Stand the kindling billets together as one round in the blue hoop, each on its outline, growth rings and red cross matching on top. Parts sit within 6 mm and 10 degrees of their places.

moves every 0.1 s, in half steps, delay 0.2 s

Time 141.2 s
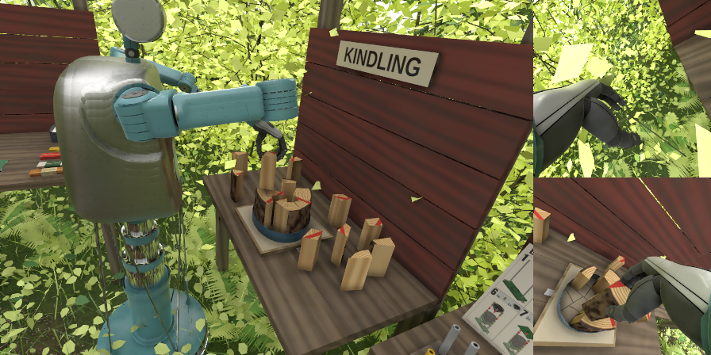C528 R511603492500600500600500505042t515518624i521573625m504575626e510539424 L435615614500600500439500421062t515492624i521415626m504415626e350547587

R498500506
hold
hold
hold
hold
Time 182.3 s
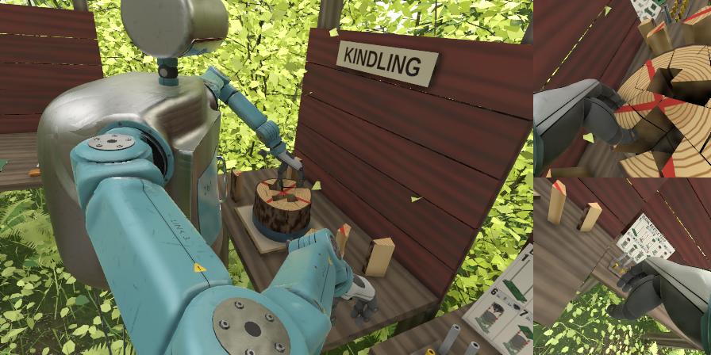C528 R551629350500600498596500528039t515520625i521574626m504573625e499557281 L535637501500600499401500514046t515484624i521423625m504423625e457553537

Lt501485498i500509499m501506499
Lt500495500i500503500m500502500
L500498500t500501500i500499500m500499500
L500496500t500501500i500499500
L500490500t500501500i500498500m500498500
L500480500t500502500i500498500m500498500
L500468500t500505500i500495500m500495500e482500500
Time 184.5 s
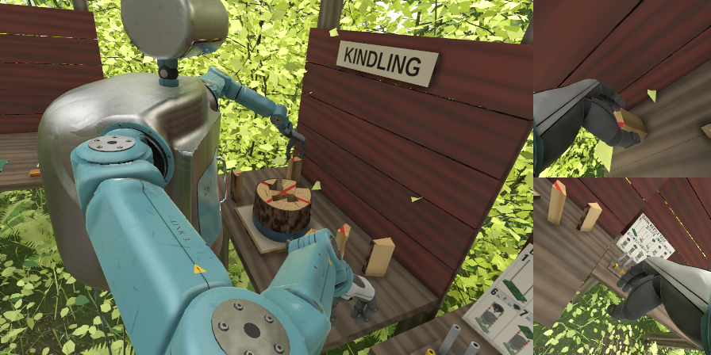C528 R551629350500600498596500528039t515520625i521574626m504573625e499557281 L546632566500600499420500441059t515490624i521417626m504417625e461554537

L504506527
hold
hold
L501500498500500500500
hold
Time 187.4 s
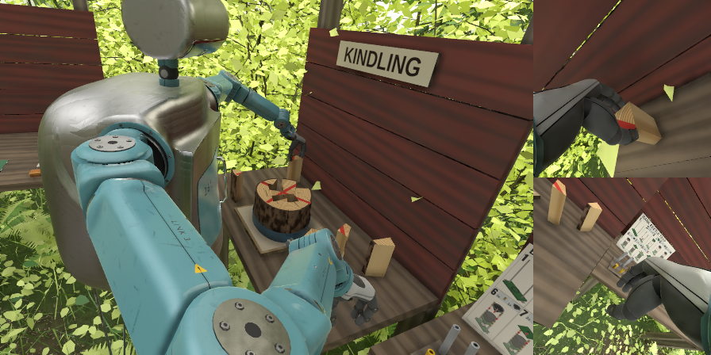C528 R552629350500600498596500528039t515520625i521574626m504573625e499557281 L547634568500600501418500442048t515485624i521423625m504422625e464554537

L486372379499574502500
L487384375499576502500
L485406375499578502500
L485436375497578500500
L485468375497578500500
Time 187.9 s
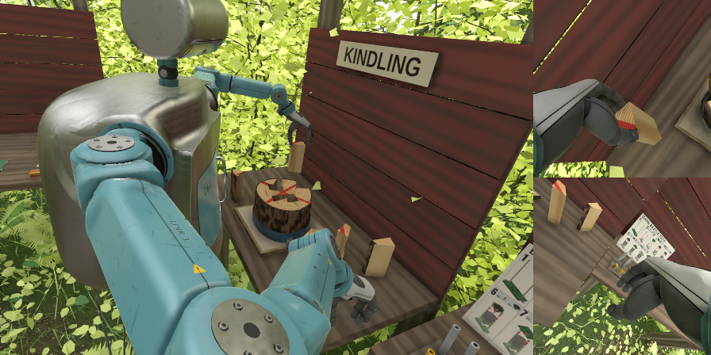C528 R551629350500600498596500528039t515520625i521574626m504573625e499557281 L543604538499600501400499502048t515485624i521423625m504422625e448551536

L486490373497576500500
L486498373499576502500e532510506
L486500373499576502500
L485500375497578500500
L483502377497576500500
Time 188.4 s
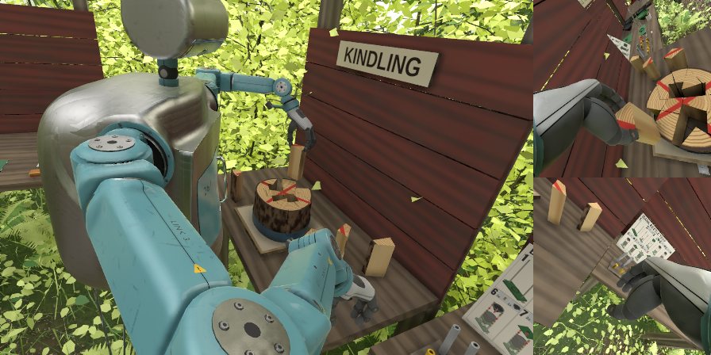C528 R551629350500600498596500528039t515520625i521574626m504573625e499557281 L539600505500600501425499566048t515485624i521423625m504422625e454552537

L485502383499570502500
L487502403499558502500
L493502434499540502500
L494500464499522502500
L497500485
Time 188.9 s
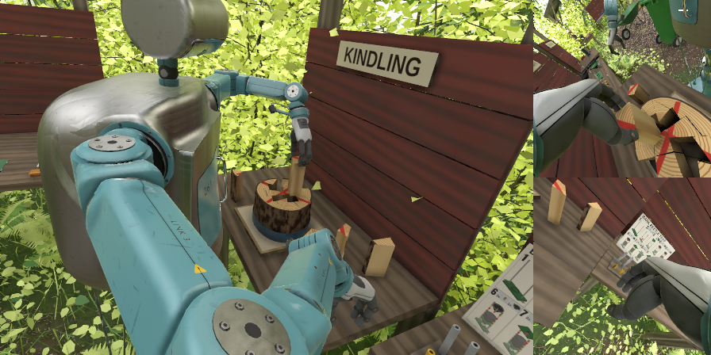C528 R552629350500600498596500528039t515520625i521574626m504573625e499557281 L536601478499600501472499596048t515485624i521423625m504422625e470552536

L500500497498502499500
hold
hold
hold
hold
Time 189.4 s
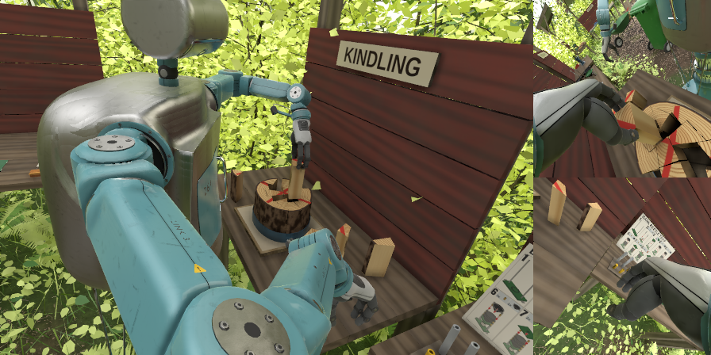C528 R551629350500600498596500528039t515520625i521574626m504573625e499557281 L536601476500600500476500597048t515485624i521423625m504422625e472552536

hold
L508500496504500508500
L518502491508500515500
L522504490509500518500
L522504490509500518500
L519504490509502518500
L518504491510502516500
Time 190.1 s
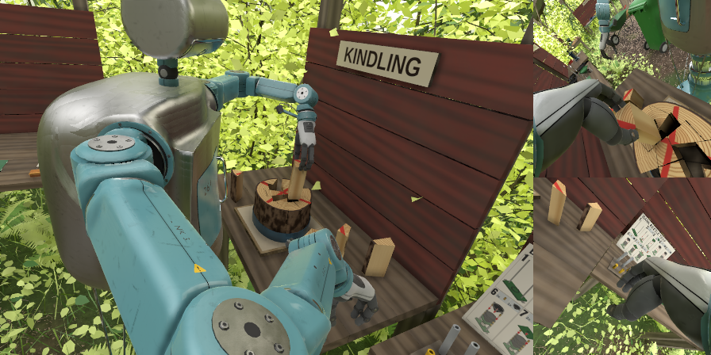C528 R552629350500600498596500528039t515520625i521574626m504573625e499557281 L539601475489599505477493597048t515485624i521423625m504422625e482552533

L511502493507500511500
hold
hold
hold
hold
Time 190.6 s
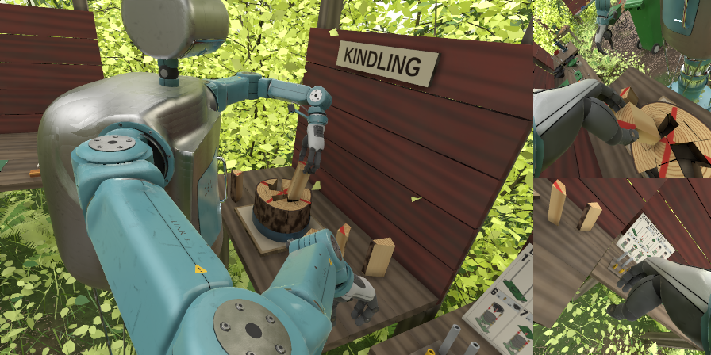C528 R551629350500600498596500528039t515520625i521574626m504573625e499557281 L541602474480597510478485596048t515485624i521423625m504422625e489552531

hold
hold
L502500501499498502500
L502502501499498504500
L502508501
L500510500
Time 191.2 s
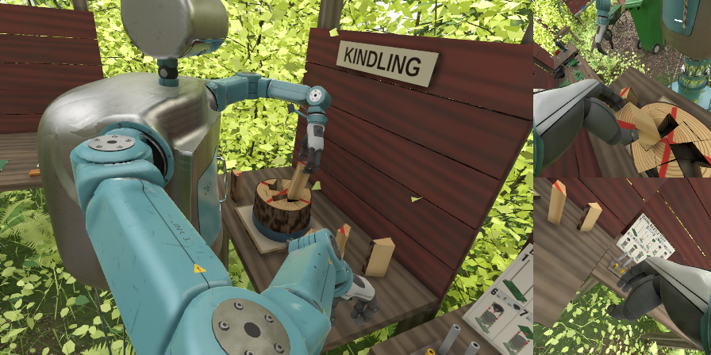C528 R551629350500600498596500528039t515520625i521574626m504573625e499557281 L541602474479597510478486596048t515485624i521423625m504422625e489552531

L503508497
L507502495
L507500495500500497500
L498500499497500495500
L489500504496500492500
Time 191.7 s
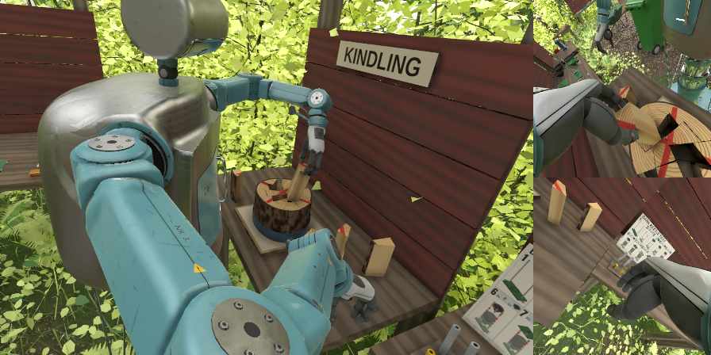C528 R551629350500600498596500528039t515520625i521574626m504573625e499557281 L542604473478597509478486596048t515485624i521423625m504422625e490552530

L486500507495500491500
L488500505495500491500
L488502505495500491500
L489502507496500492500
L489502507496500492500
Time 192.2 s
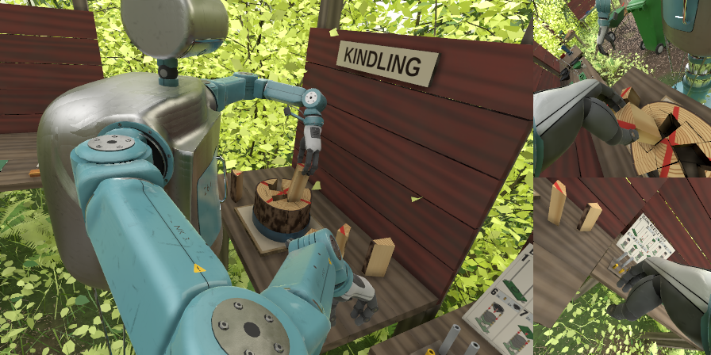C528 R551629350500600498596500528039t515520625i521574626m504573625e499557281 L540604474486599506477491597048t515485624i521423625m504422625e483553533

L489502504496500492500
L489504504495500491500
L489504507495500493500
L491506505497500495500
L491508505497500495500
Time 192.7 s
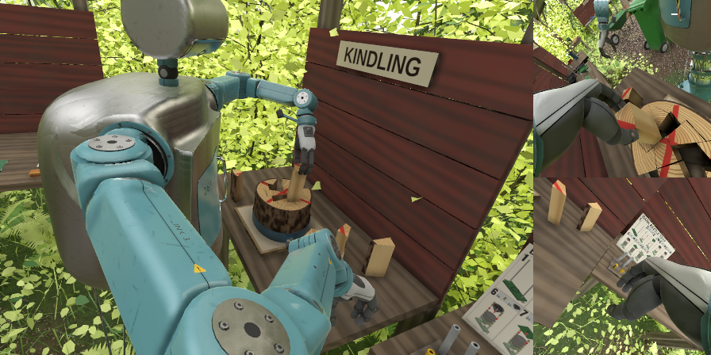C528 R551629350500600498596500528039t515520625i521574626m504573625e499557281 L538605475493600503476496597048t515485624i521423625m504422625e478553535

L492508504497500495500
L492506506498500496500
L495504503
L499502502498500499500
L500500500
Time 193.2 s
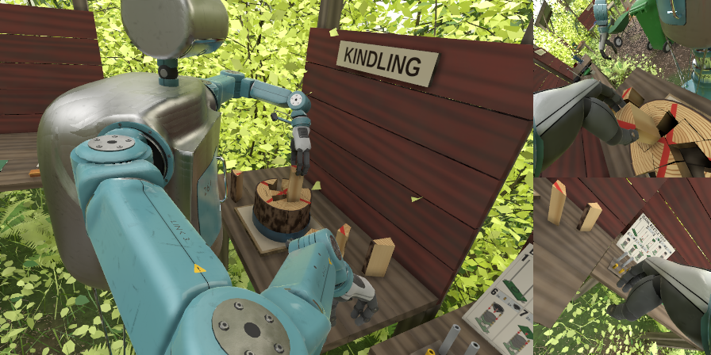C528 R551629350500600498596500528039t515520625i521574626m504573625e499557281 L535607477498600500476500597048t515485624i521423625m504422625e472553536

hold
hold
L497506500
L497516500503500500500
L498530499
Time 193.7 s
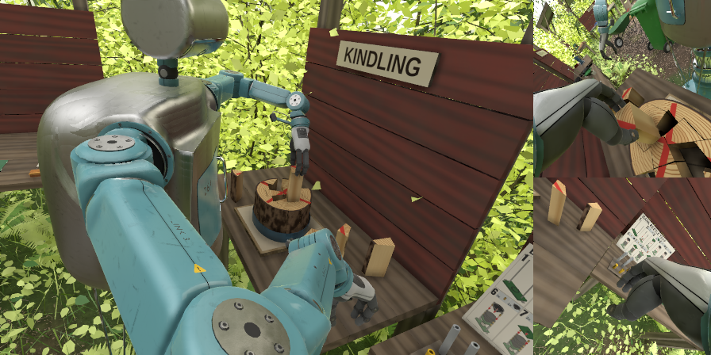C528 R551629350500600498596500528039t515520625i521574626m504573625e499557281 L535607477498600499476501597048t515485624i521423625m504422625e472553536

L500540500
L500550500
L500558500
L500564500
L500564500
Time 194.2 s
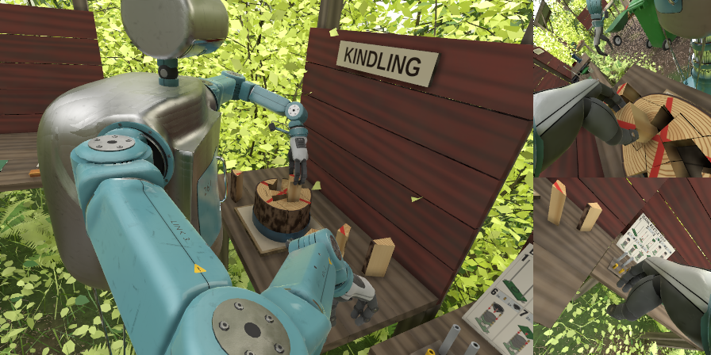C528 R551629350500600498596500528039t515520625i521574626m504573625e499557281 L535619477498600500476500597048t515485624i521423625m504422625e473555536

L499554502
L499540502
L500526500
L500516500
L500508500
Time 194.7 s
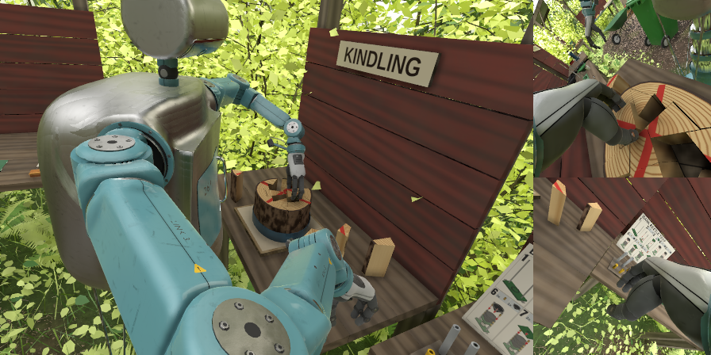C528 R551629350500600498596500528039t515520625i521574626m504573625e499557281 L535631477498600500476500597048t515485624i521423625m504422625e476557535

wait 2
Lt501482497i500511498m500507498
L500498500t500492499i500505499m500503499
Lt500501500i500499500m500499500
L500494500t500501500
L500490500t500501500i500498500m500498500
L500486500t500502500i500498500m500498500
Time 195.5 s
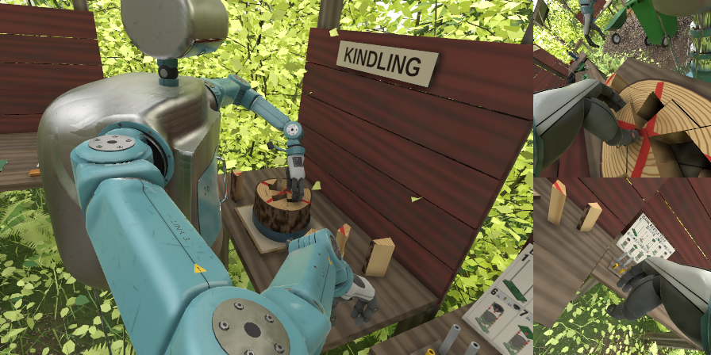C528 R551629350500600498596500528039t515520625i521574626m504573625e499557281 L535633477498600500476499597051t515487624i522422625m504421625e477558535

L500484500t500503500i500496500m500496500
L500484500t500504500i500495500m500496500
L500490500
hold
hold
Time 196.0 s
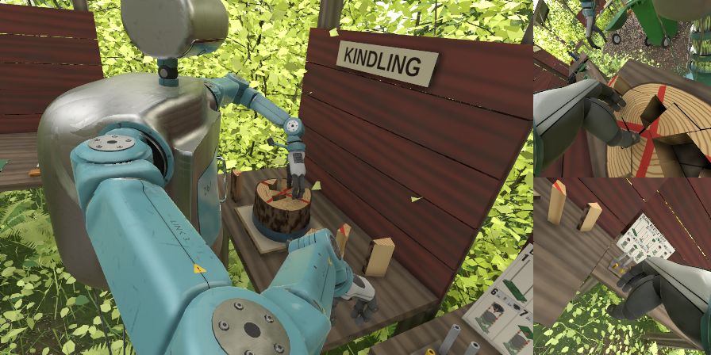C528 R551629350500600498596500528039t515520625i521574626m504573625e499557281 L535629477499600500476499597059t515490624i522416625m504416625e475557535

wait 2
L511500491500496500500t500502500i499498500m500498500
L525500476500488500500e525498495
L549500457500476500500m500498500
L568500440500464500500i500499500
L579500428500458500500
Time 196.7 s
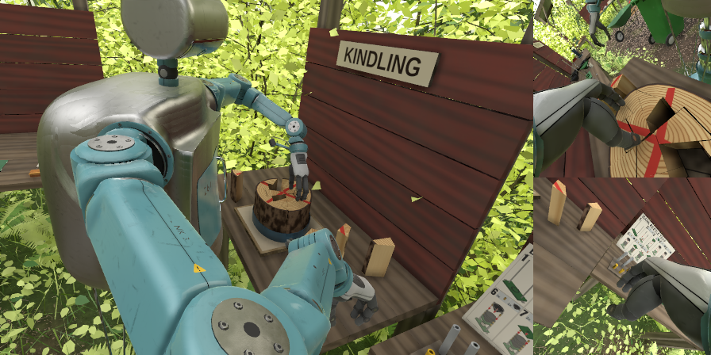C528 R551629350500600498596500528039t515520625i521574626m504573625e499557281 L540629472498600500467499594063t515492624i521414625m504414625e481557534

L587500421500456497500
L589504418500454497500
L589508418500452497500
L585512423500454497500
L576516431500460497500e572518435
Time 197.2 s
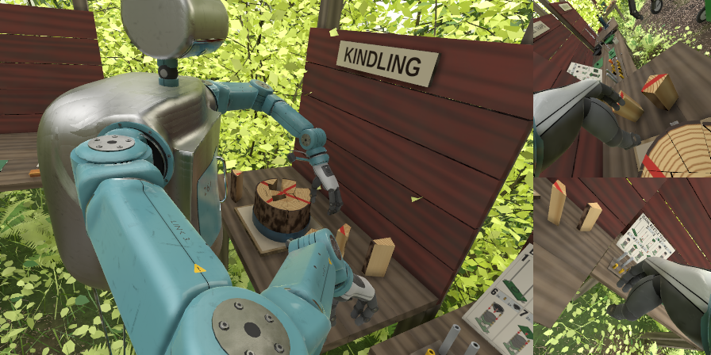C528 R551629350500600497596500528039t515520625i521574626m504573625e499557281 L563630452499600500433499574064t515493624i521414625m504414625e503560522

L556512448500470497500
L537506468501480498500
L516504487
L505502497
hold
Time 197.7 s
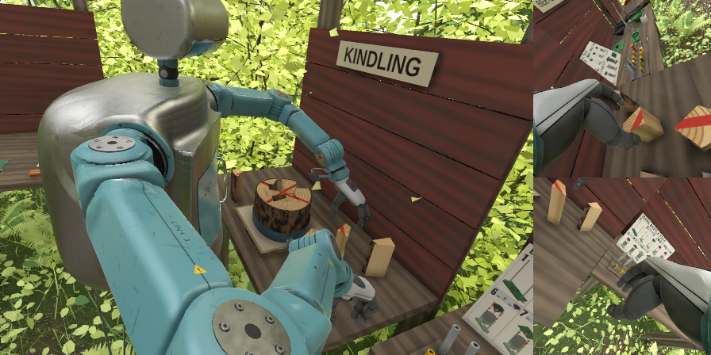C528 R551629350500600498596500528039t515520625i521574626m504573625e499557281 L576632440499600500417499556064t515493624i521414625m504414625e515563510

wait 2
L500508503t500494500i500506500m500506500
L500518503t500489500i500511500m500511500
L500526503498498499500t500488500i500512500m500512500
L500528500t500489500i500512500m500512500
L500526500t500490500i500512500m500512500
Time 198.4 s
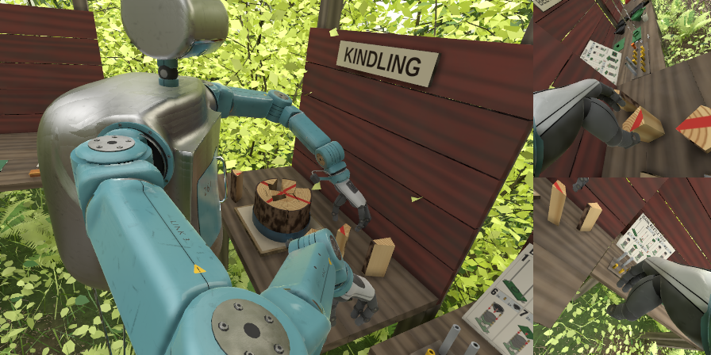C528 R551629350500600498596500528039t515520625i521574626m504573625e499557281 L576635440500600500417500556050t515486624i521421625m504421625e515565510

L500520500t500491500i500512500m500512500
L500510500t500490500i500512500m500512500
L500504500t500499500i500501500m500506500
Lt501496499i500503499m500500499
Lt501487497i500506498m500501498
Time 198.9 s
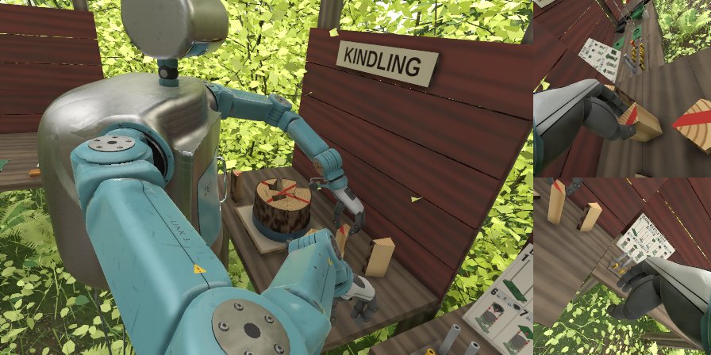C528 R551629350500600498596500528039t515520625i521574626m504573625e499557281 L576640440500600499417501555026t515476625i521435626m504437626e515568509

Lt502480494i500511496m500504497
Li499512496
L500498500t502480495i499514496m501508498
L500478500t502481495
L499450502
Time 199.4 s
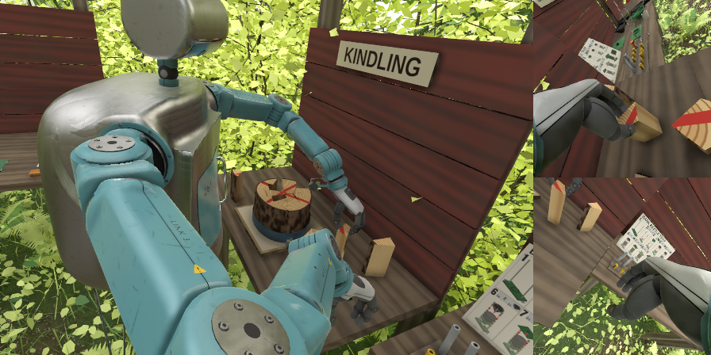C528 R551629350500600498596500528039t515520625i521574626m504573625e499557281 L576640440500600499417501555024t515474624i521435625m504436625e515568509

L491410505500504500500
L476380516502508501500e479436535
L446364536502516501500e451430555
L418370557500524500500e420442571
L397398570500530500500e399462574
